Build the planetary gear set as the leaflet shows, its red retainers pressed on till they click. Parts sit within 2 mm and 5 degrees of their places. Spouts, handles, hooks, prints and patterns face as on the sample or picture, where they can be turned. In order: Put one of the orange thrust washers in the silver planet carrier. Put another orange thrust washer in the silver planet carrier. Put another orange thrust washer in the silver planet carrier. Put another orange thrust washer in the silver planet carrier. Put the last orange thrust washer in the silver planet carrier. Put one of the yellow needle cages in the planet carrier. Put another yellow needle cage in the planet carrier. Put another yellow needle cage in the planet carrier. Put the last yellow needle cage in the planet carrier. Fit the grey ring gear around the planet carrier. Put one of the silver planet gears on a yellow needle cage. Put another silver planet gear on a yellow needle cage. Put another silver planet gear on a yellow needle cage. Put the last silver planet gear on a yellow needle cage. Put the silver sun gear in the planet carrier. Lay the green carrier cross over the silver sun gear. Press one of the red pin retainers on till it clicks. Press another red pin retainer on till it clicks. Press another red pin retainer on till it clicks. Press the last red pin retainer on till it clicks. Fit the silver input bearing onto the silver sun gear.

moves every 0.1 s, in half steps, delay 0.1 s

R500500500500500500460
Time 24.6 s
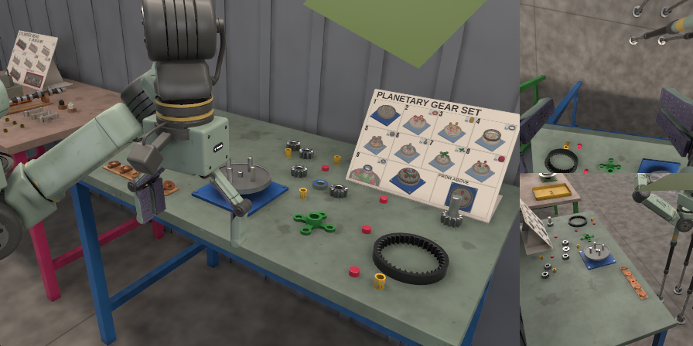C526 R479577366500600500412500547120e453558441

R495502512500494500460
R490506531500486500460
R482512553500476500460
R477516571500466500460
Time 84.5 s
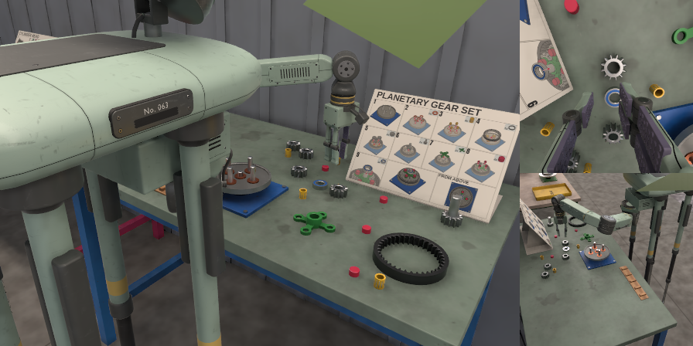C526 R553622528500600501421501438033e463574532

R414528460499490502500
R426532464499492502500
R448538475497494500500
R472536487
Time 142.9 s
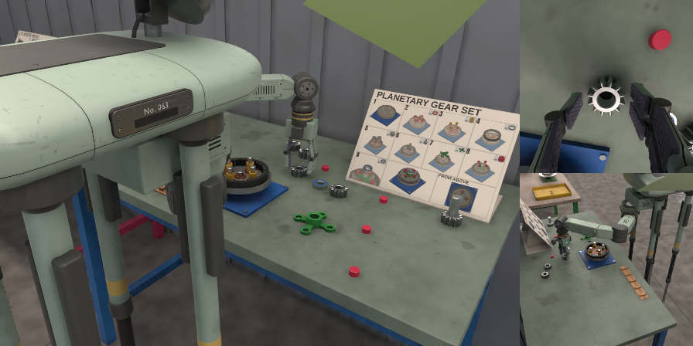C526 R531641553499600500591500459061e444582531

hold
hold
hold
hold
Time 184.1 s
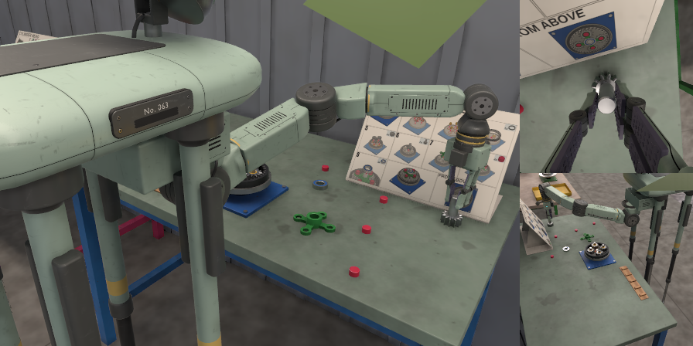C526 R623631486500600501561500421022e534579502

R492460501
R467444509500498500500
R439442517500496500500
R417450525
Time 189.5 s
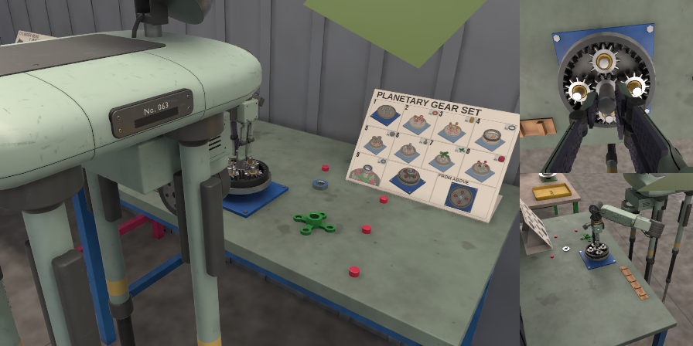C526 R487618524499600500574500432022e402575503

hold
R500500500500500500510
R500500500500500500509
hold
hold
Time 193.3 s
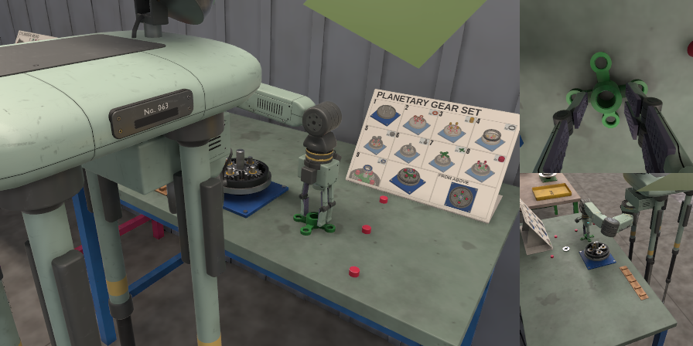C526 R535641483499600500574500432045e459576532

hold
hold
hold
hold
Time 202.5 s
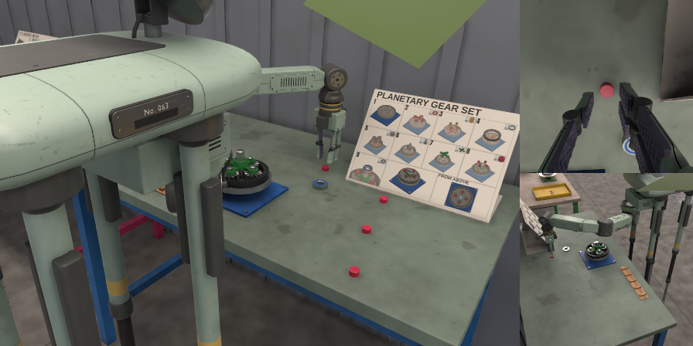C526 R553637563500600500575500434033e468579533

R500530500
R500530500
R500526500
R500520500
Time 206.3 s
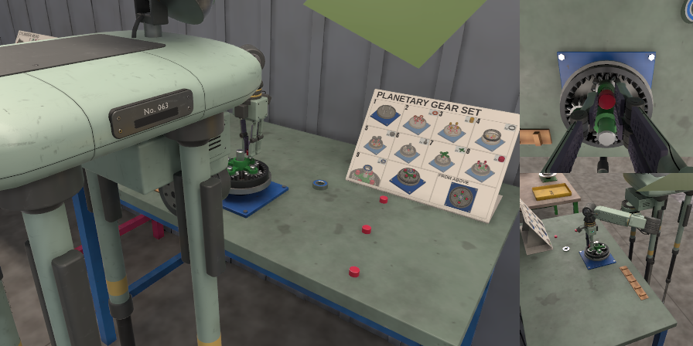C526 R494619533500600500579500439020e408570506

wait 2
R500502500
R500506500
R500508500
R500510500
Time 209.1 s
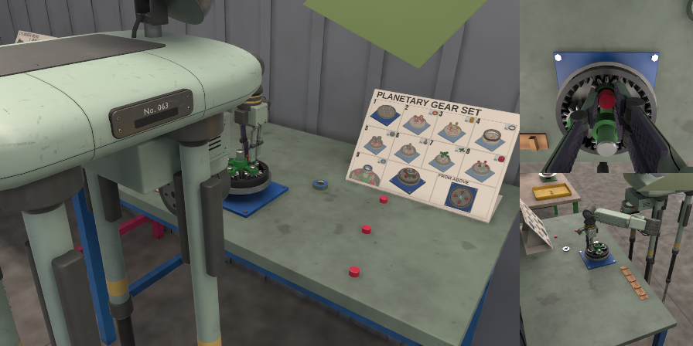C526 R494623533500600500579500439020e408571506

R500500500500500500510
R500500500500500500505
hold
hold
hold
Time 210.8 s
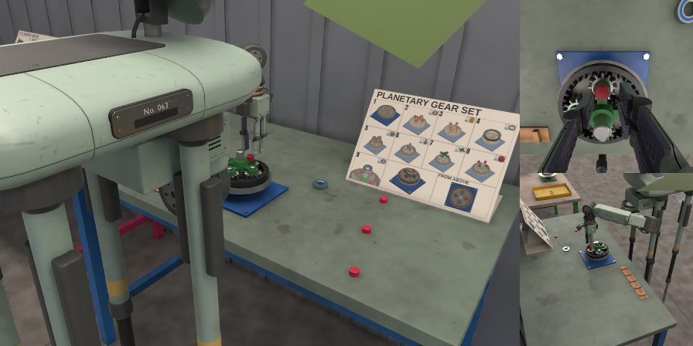C526 R496616531500600500579500438033e410568507

R583508434500508500500e568508556
R585518432498508499500e575508554
R587522432500508500500e586516559
R586524434500508500500e592514553
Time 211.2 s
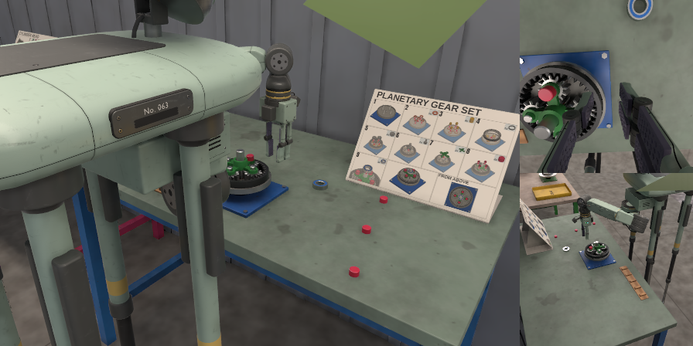C526 R514616517499600500575500434033e425566517

R586524434498510499500e598504542
R586522431498510499500e606516541
R585522432500508497500e611518535
R586524434501508498500e611502519
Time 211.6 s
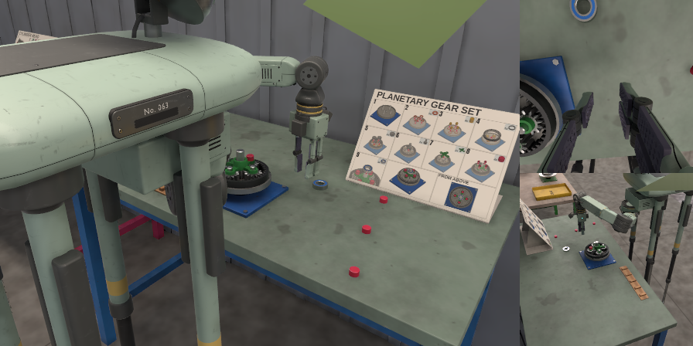C526 R532621503499600500570501429033e446569527

R586522434500508500500e618510515
R587522432498508499500e622528513
R585526432498508499500e615522502
R581532437500508497500e607510490
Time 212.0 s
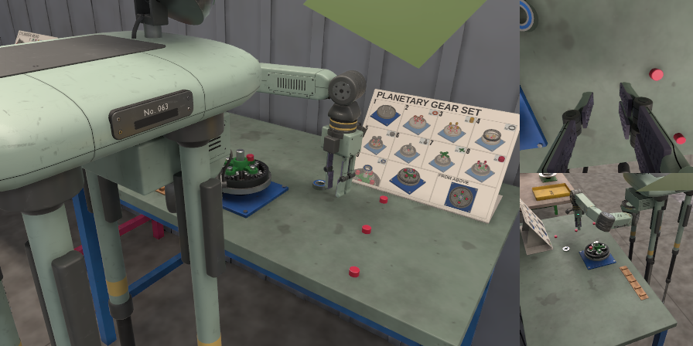C526 R550626488499600500566501425033e472572531

R573534443501508498500
R550538461500506497500
R528538479500504497500
R511526493
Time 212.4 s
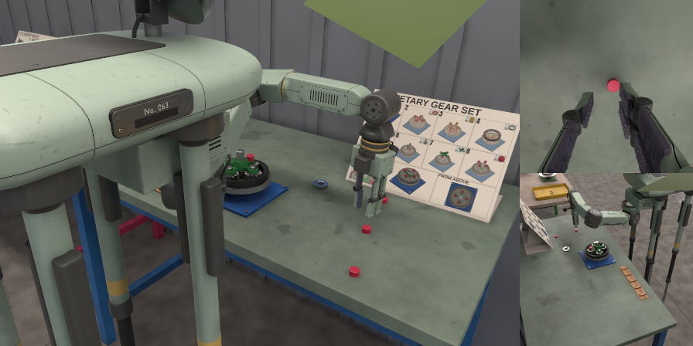C526 R565633477499600501562501422033e492574528

R503512500
hold
hold
hold
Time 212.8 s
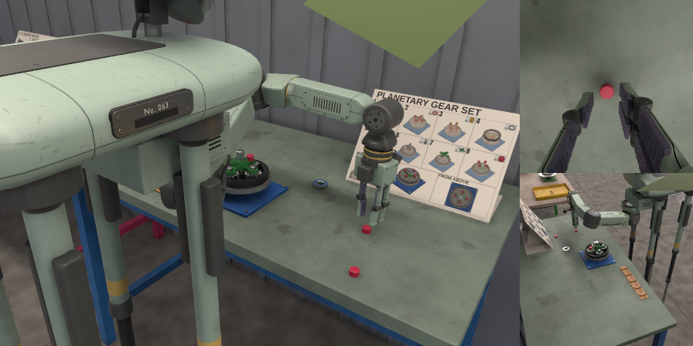C526 R567637476499600500562501421033e493575528

hold
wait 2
R500504500
hold
hold
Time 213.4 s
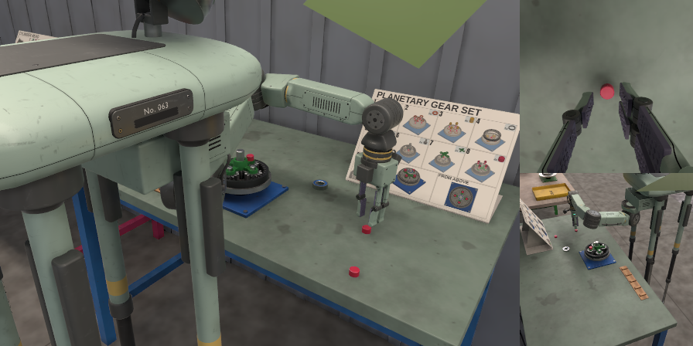C526 R566637476500600500562500421033e493575528

hold
R498516499
R498532499500502500500
R498540499
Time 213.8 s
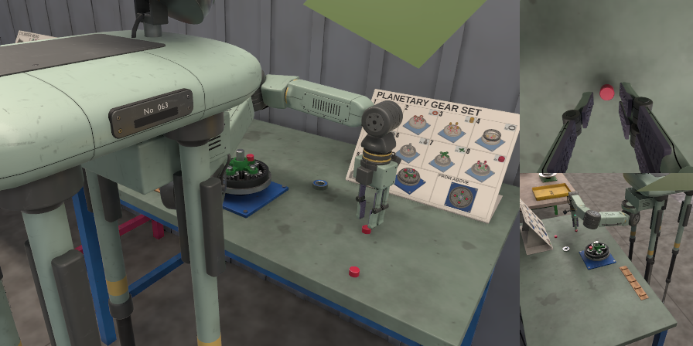C526 R566639476500600500561501421033e493576528

R498532499
R500520500
R500506500
hold
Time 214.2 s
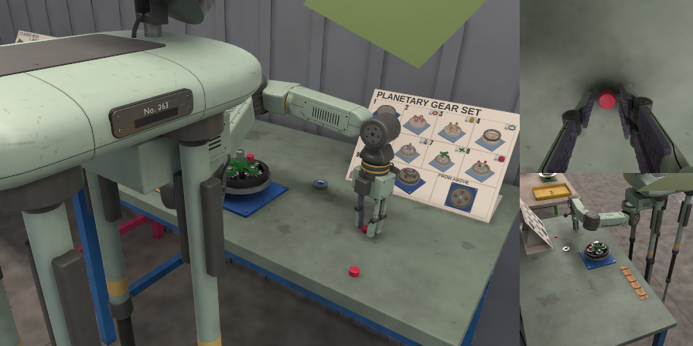C526 R566645476500600500561501421033e494579529

R500498500500500500475
hold
R500500500
hold
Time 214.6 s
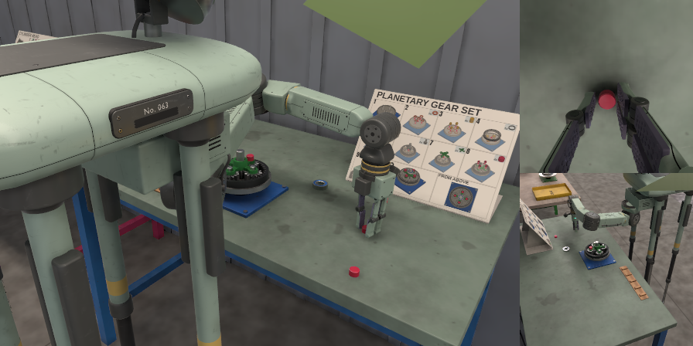C526 R566645475500600500561500421024e494579529

hold
hold
hold
hold
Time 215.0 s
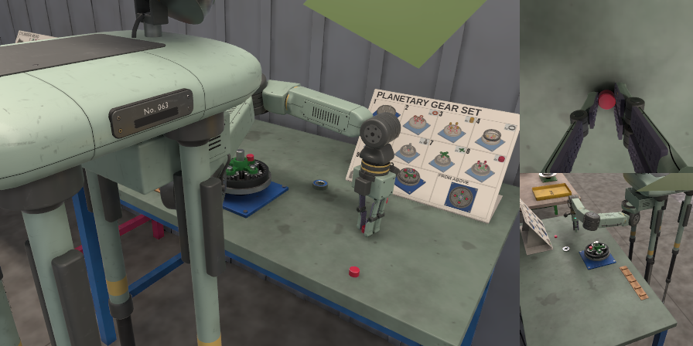C526 R566645475500600500561501421020e494579529

R500482500
R496460502500502500500
R481438510500506500500
R462428518499508502500
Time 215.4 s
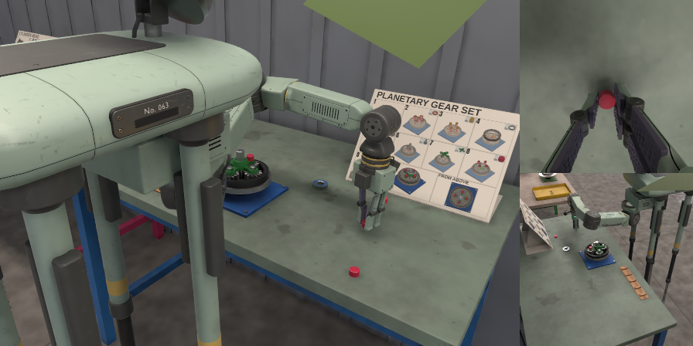C526 R565639476500600500560500420020e493577529

R446424525499510502500e437480507
R437428529500512500500e430488509
R431432533502512501500
R427434535500512503500
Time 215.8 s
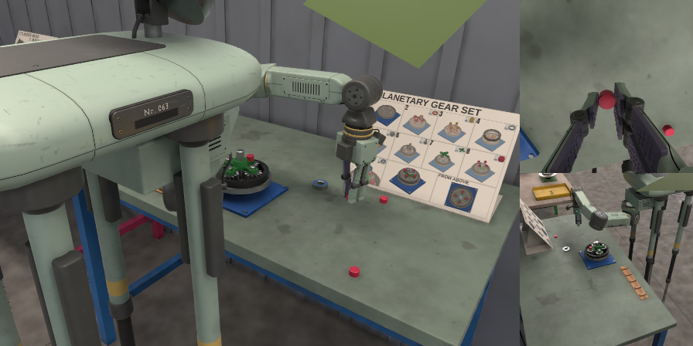C526 R554624481501600500554500416020e480572530

R424436536500512503500
R424438536499512502500
R420442537499512502500
R418448539500510503500e411498488
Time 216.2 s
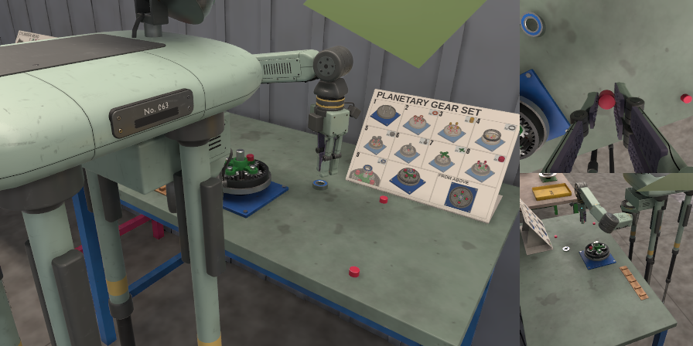C526 R538610489500600500546500411020e463571530

R414460541500510503500e401492478
R409470544502512501500e389492468
R408486546500512500500e386500462
R406500544499512502500e382498449
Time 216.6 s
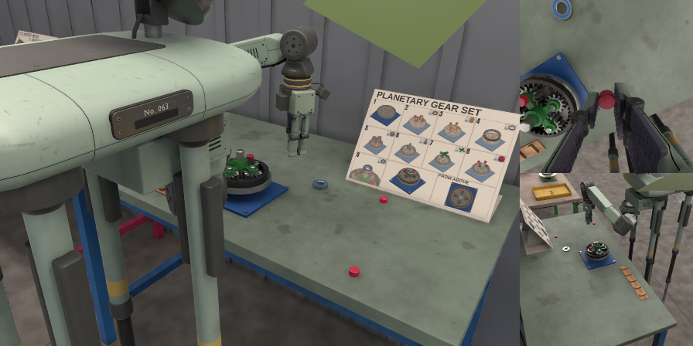C526 R519602498500600501539500408020e441570526

R405514546500512503500e380498434
R407522543500512503500e387504430
R410528542500512500500e396506422
R410532542500512500500e406510419
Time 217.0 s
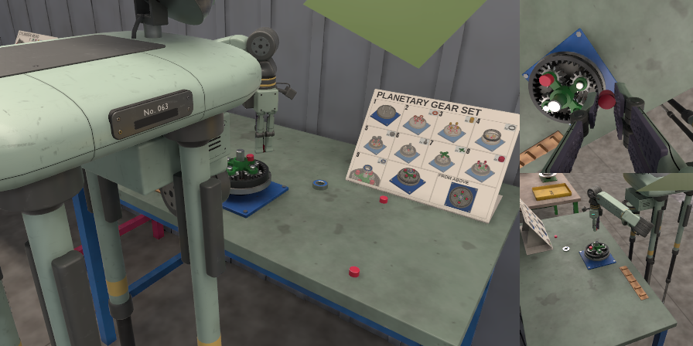C526 R499605507500600500530500405020e416571514

R416536539502510501500e420510421
R428540534502510501500e438508428
R452542523e459498443
R474540512500504500500e477504468
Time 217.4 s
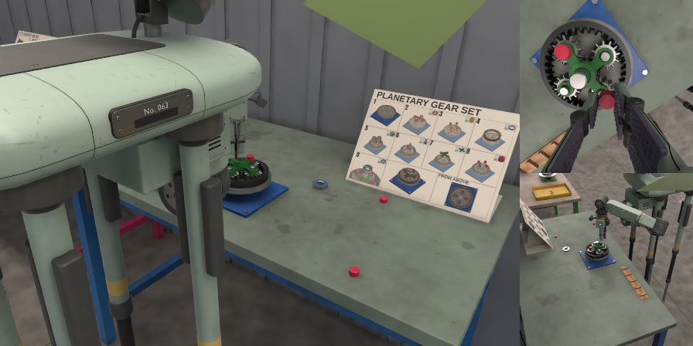C526 R483613515500600500523500403020e398574497

R491528505
R497514500
R500506500
R500504500
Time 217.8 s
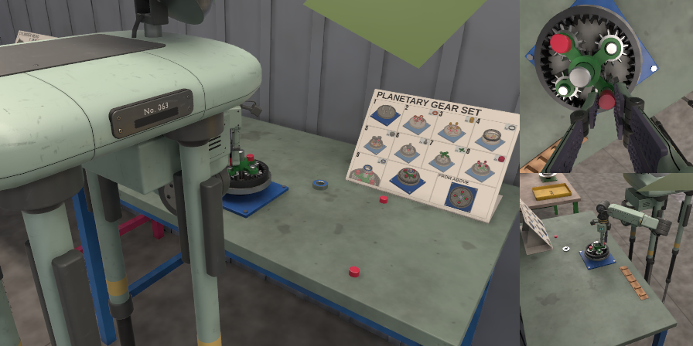C526 R480618516500600500522500402020e395575493

hold
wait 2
R500502500
R500506500
R500508500
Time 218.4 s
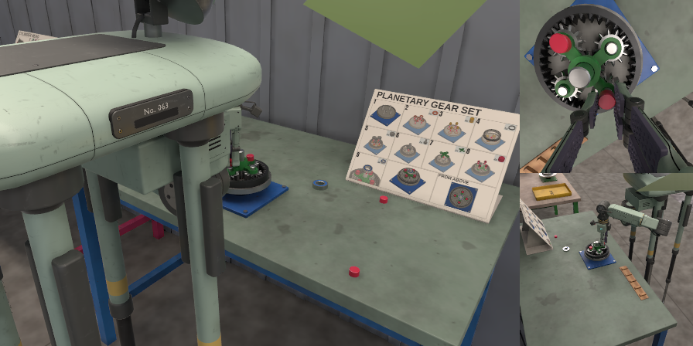C526 R481619516500600500522500402020e395575493

R500510500
R500510500
R500510500
R500510500
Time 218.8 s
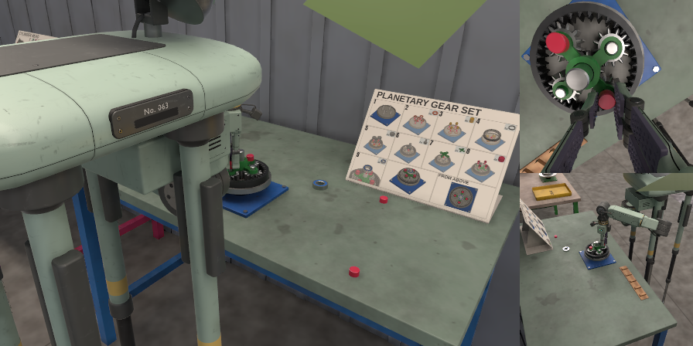C526 R480621516500600500522500402020e395576493

R500512500
R500510500
R500510500
R500516500
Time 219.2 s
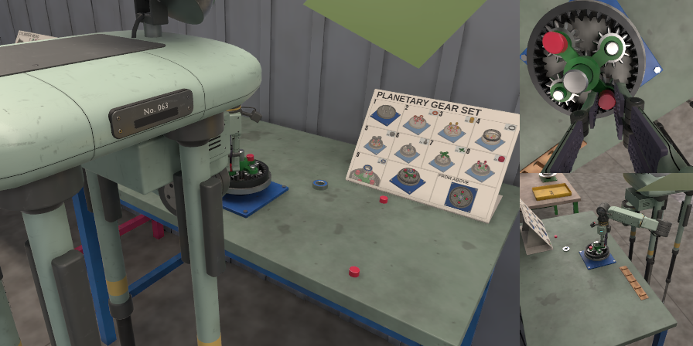C526 R481622516500600500522500402020e394577493

R500518500
R500520500
hold
hold
R502512501
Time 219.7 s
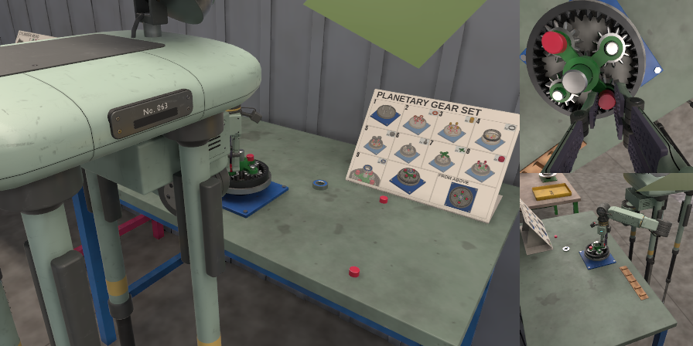C526 R481623516500600500522500402020e394577493

R502506501
R500500503
R499498502
R499496502
hold
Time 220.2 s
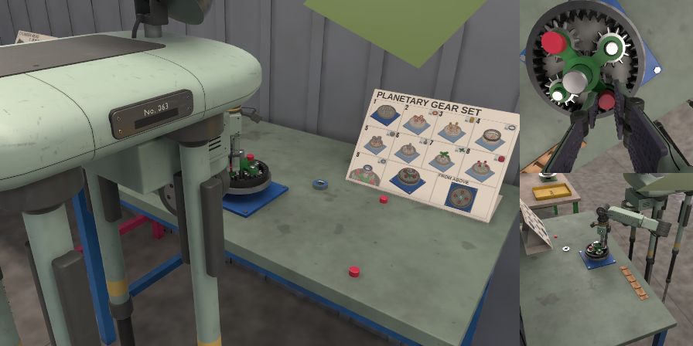C526 R481623516500600500522500402020e394577493

hold
R500500500
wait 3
R500500500500500500510
R500500500500500500504
hold
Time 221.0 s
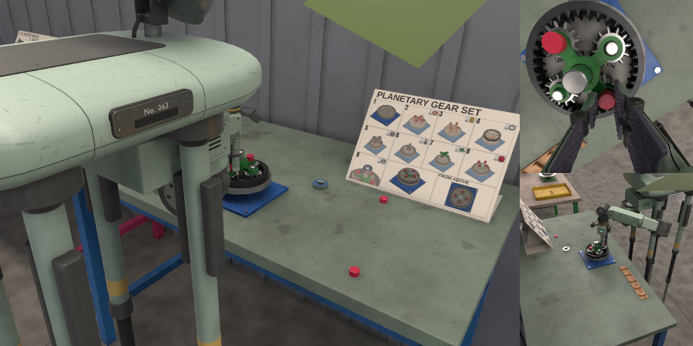C526 R481623516500600500522500402022e394577493

hold
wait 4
R500496500
R500494500
hold
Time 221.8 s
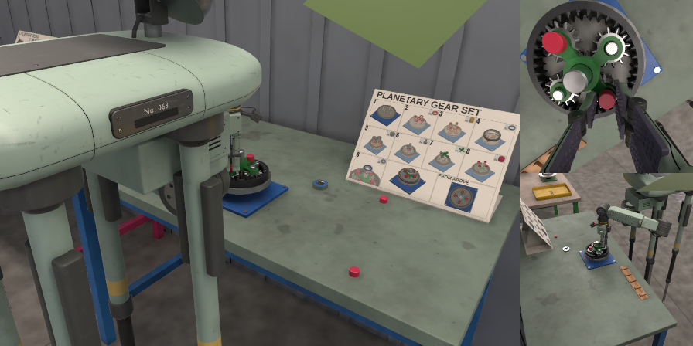C526 R481622516500600500522500402024e394577493

hold
hold
R500480500
R504458501500500500509
R523444501500498500500
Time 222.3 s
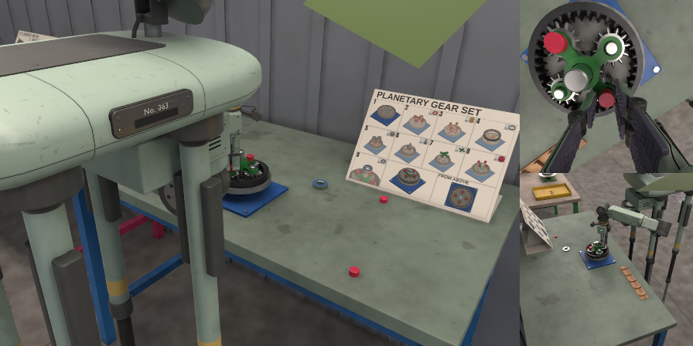C526 R480620516500600500522500402024e395576493

R547442500
R577458499500496500500
R598480498500494500500e584470575
R606496497e594480581
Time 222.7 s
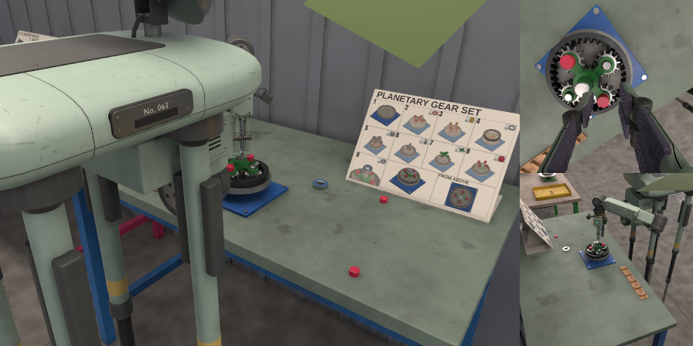C526 R490609516500600500524500403033e403566498

R609502497500496500500e600490580
R609506497500494500500e605496574
R608510498e606512570
R608514498501496498500e608516561
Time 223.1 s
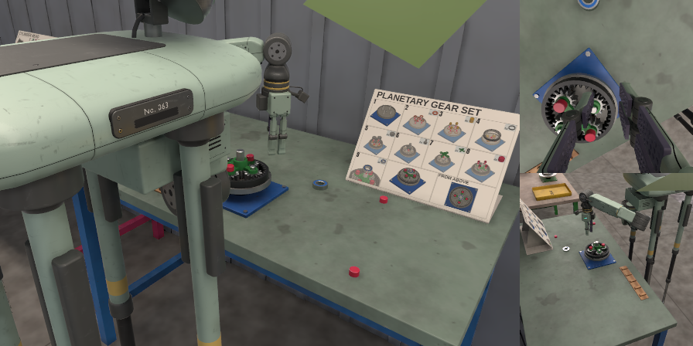C526 R513609515499600500527500404033e424564515

R609516497501494498500e608506545
R606520497e601500532
R605524499501496498500e606524536
R602530499501496498500e602532530
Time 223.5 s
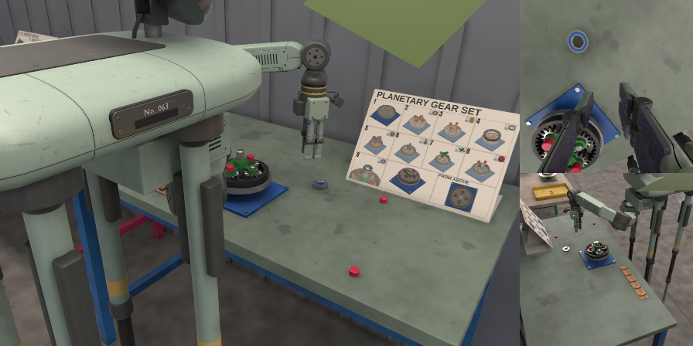C526 R536612514498600500530500405033e448565526

R603536497501494498500e601522519
R603538497
R602538499501496498500
R602542499500494497500
